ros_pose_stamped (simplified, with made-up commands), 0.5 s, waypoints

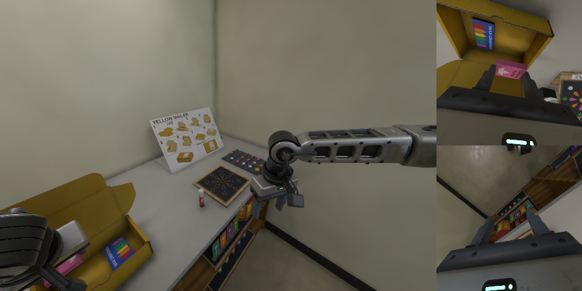R 352 -260 917, 1 0 -100, 0 100 0, 70. L 383 236 917, 41 28 -87, -55 84 1, 55. Base. Camera 127 -30 1281, 84 -29 -47, -32 -95 0
right_pose: {position: {x: 0.3524, y: -0.2597, z: 0.9175}, orientation: {x: -0.001, y: 1.000, z: 0.000, w: 0.003}}
right_gripper: {position: 0.0703}
left_pose: {position: {x: 0.3834, y: 0.2359, z: 0.9170}, orientation: {x: -0.277, y: 0.926, z: 0.077, w: 0.246}}
left_gripper: {position: 0.0553}
base: {forward: 0.0000, left: 0.0000, turn_left: 0.000}

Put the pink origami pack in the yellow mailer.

right_pose: {position: {x: 0.3523, y: -0.2597, z: 0.9175}, orientation: {x: -0.001, y: 1.000, z: 0.000, w: 0.003}}
left_pose: {position: {x: 0.3804, y: 0.2409, z: 0.8909}, orientation: {x: -0.272, y: 0.928, z: 0.073, w: 0.245}}
left_gripper: {position: 0.0515}
